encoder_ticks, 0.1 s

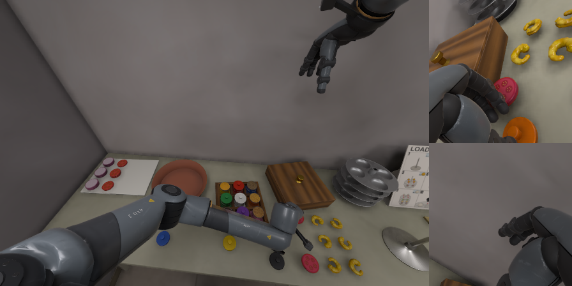R joints 85 70 -40 89 -103 96 -145, 577 -187 578, 0 0 -100, 100 0 0, 96, tips 17 -13 122, 29 106 123, 6 107 125, -18 107 121. L joints 54 1 -92 77 18 -53 68, 423 -254 54, 0 0 -100, -74 67 0, 28, tips 16 -25 123, 26 -69 124, 6 -69 124, -13 -40 66. Torso joints 813. Base. Camera 133 12 725, 73 10 -67, 14 -99 0
3011,2844,1594,3062,879,3138,398,96,17,-13,122,29,106,123,6,107,125,-18,107,121,2662,2063,1003,2924,2252,1440,2819,28,16,-25,123,26,-69,124,6,-69,124,-13,-40,66,813,0,0,2048

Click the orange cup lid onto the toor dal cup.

3011,2844,1594,3062,879,3138,398,96,17,-13,122,29,106,124,6,107,125,-18,107,121,2658,2062,1001,2919,2249,1444,2820,27,17,-26,123,25,-68,124,6,-68,124,-13,-40,66,813,0,0,2048
